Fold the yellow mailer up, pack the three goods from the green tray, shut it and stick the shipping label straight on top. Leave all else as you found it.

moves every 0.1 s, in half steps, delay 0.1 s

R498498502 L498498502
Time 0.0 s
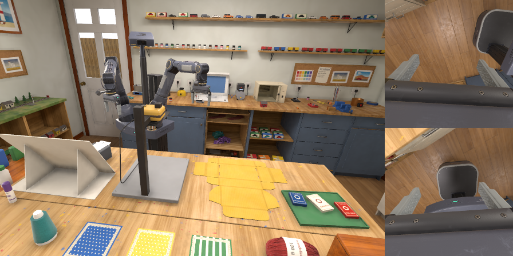C523 R366610567500600500413500550110e346534641 L515591569500600500413500550110e463535628

B500502500
R500500502 B500506502
B500512504
B499518505
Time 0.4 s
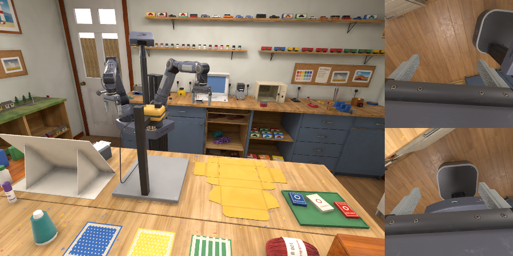C523 R369610566500600500413500549110e348534639 L518591568500600500413500549110e466535627

L502500502 B499524507
R500498502 B499529509
B499535511
B498540512
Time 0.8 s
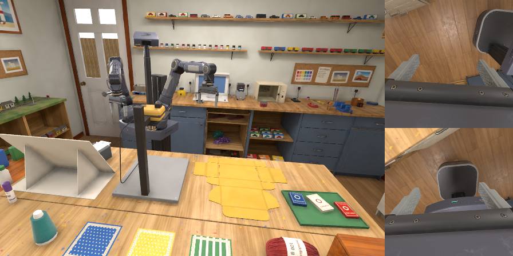C523 R382610560500600500412500547110e359534632 L531591566500600500412500547110e477535623

B498546514
B498551515
B498555516
B498559518
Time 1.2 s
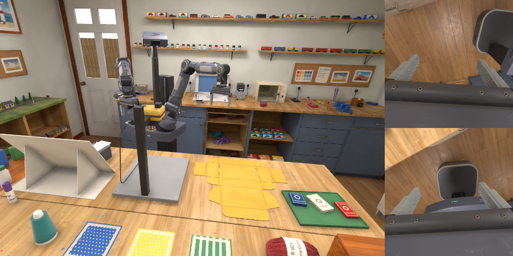C523 R405610549500600500410500543110e380534621 L554591562500600500410500543110e498535617

B497562519
B497565520
B497569521
B497571522
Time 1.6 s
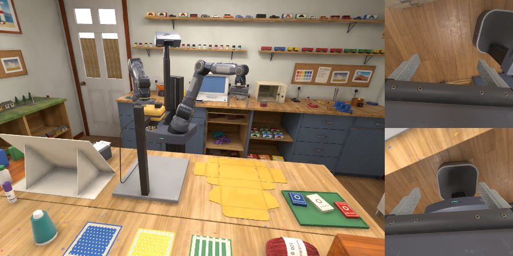C523 R436610538500600500407500538110e406534608 L584591559500600500407500538110e525535610

B497573522
B497573522
B496574522
B496576523
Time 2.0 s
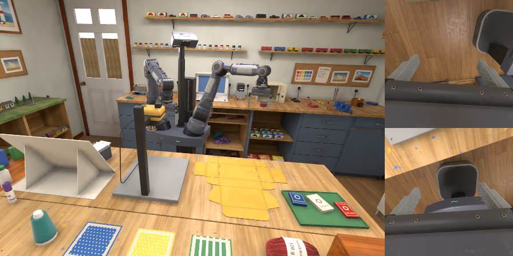C523 R473610526500600500405500531110e438534594 L618591558500600500405500531110e556535605

B497574522
B497575523
B496573522
B496571522
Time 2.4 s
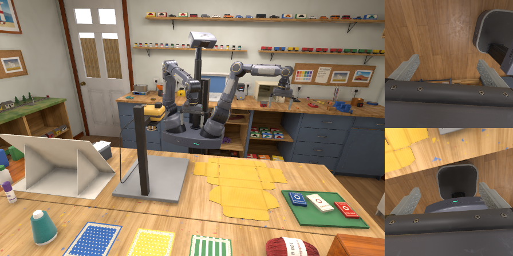C523 R510610518500600500403500525110e470534583 L653591559500600500403500525110e587535602

B497570521
B497567520
B497562519
B498560518
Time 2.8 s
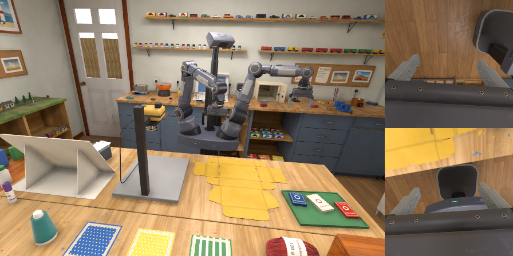C523 R544610512500600500402500519110e500534575 L684591562500600500402500519110e616535601

B498556517
B498551515
B498548514
B498542513
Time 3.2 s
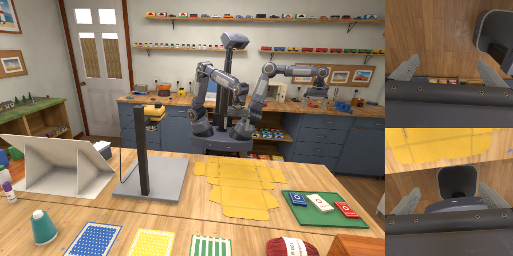C523 R571610509500600500401500515110e524534570 L709591565500600500401500514110e639535601

B499536511
B499531510
B499526508
B499520506
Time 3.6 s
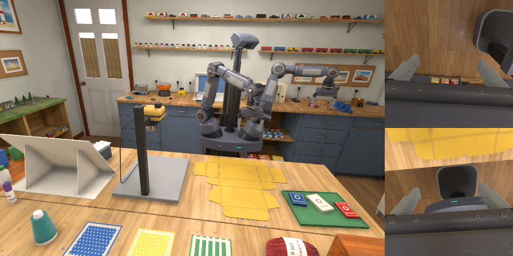C523 R587610508500600500401500512110e539533567 L724591568500600500401500511110e652535602

B500514504
B500507502
hold
hold
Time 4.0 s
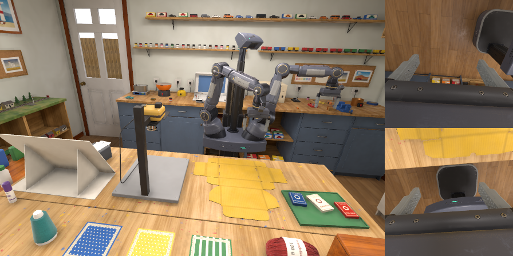C523 R592610507500600500401500511110e543533567 L728591569500600500401500511110e656535602

hold
hold
R466506473498500500500 L468506469498488500460
R432512444496500498500 L437512438496478500460
